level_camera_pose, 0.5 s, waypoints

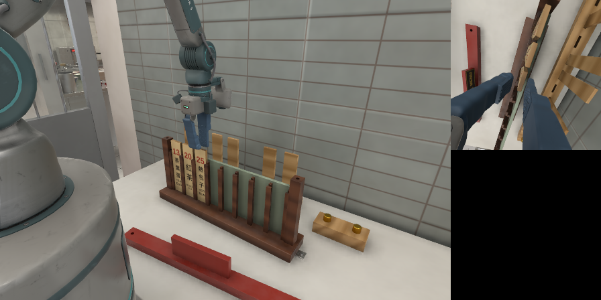R -70 297 728, 1 100 1, 58 -1 82, 25. Base. Camera 534, 0 40 92, 100 0 0
R483574432501600501558499582025 B500500500

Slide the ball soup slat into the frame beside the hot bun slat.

R497567432500600500497500600025
